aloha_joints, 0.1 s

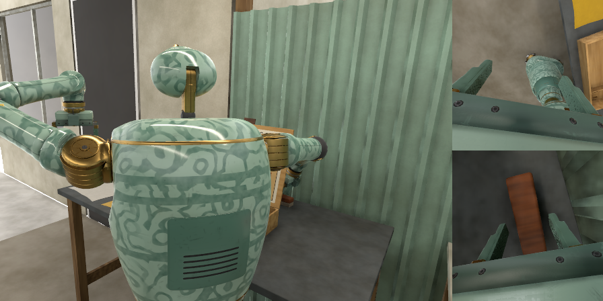R joints 87 65 -109 50 140 -61 -38, 531 -589 52, 31 15 -94, 45 -89 0, 67. L joints 136 57 -109 103 154 -122 87, 449 307 354, 0 0 -100, 0 -100 0, 110. Torso joints 319. Base. Camera -672 169 599, 91 -34 -23, -34 -94 4
[2.368, 0.988, -1.906, 1.803, 2.692, -2.122, 1.512, 1.00, 1.520, 1.129, -1.901, 0.865, 2.441, -1.064, -0.655, 0.61, 0.319, 0.000, 0.000, 0.000]

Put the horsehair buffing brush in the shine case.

[2.369, 0.988, -1.906, 1.803, 2.693, -2.122, 1.513, 1.00, 1.480, 1.098, -1.886, 0.822, 2.457, -1.046, -0.683, 0.61, 0.319, 0.000, 0.000, 0.000]
